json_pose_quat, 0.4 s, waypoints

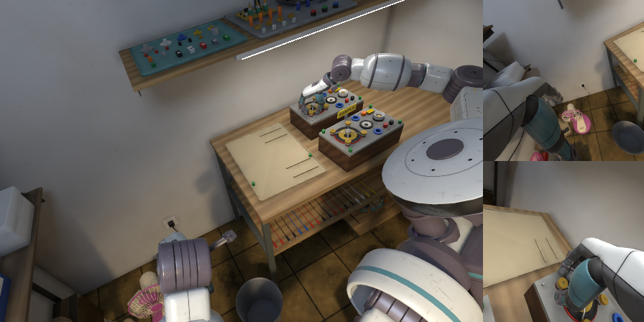R 788 -438 141, 0 0 -100, 95 31 0, 33, tips 21 31 153, 34 85 154, 9 84 155. L 513 456 292, 0 0 -100, -100 0 0, 119, tips 21 14 152, 30 -130 154, 6 -130 154. Base. Camera 130 503 944, 59 -42 -69, -69 -71 -16
{"right": {"position": [0.788, -0.438, 0.141], "rotation": [0.001, 0.589, 0.808, -0.002], "gripper": 0.033, "thumb": [0.021, 0.031, 0.153], "index": [0.034, 0.085, 0.154], "middle": [0.009, 0.084, 0.155]}, "left": {"position": [0.513, 0.456, 0.292], "rotation": [0.000, 0.707, -0.707, 0.000], "gripper": 0.119, "thumb": [0.021, 0.014, 0.152], "index": [0.030, -0.130, 0.154], "middle": [0.006, -0.130, 0.154]}, "base": [0.000, 0.000, 0.000]}

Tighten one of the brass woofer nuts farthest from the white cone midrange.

{"right": {"rotation": [-0.001, 0.412, 0.911, -0.006], "gripper": 0.032, "thumb": [0.021, 0.032, 0.153], "index": [0.034, 0.084, 0.154]}, "left": {"position": [0.514, 0.455, 0.293]}}
